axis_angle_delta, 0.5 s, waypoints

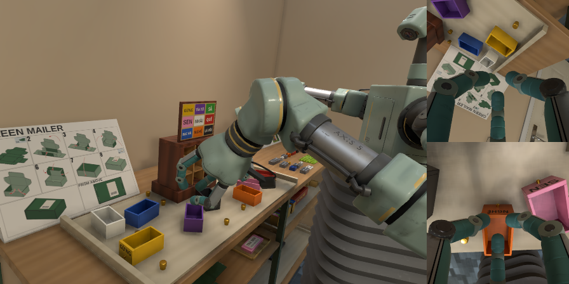R 493 -117 93, 0 0 -100, -82 -57 0, 24, tips 0 -20 146, 17 10 146, -17 10 147. L 522 382 240, 55 -31 -77, -45 67 -59, 24, tips 0 20 147, 17 -10 147, -17 -10 147. Base. Camera 388 837 456, 22 -95 -24, -97 -24 9

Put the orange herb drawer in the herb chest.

right position: 0.1 0.0 -3.4; gripper: 1.9; thumb: 0.0 0.4 0.0; index: -0.3 -0.2 0.0; middle: 0.4 -0.2 0.0
left position: 0.0 0.0 0.0; gripper: 2.3; thumb: 0.0 0.0 -0.1; middle: 0.0 0.0 0.0
base: 0.0 0.0 0.0
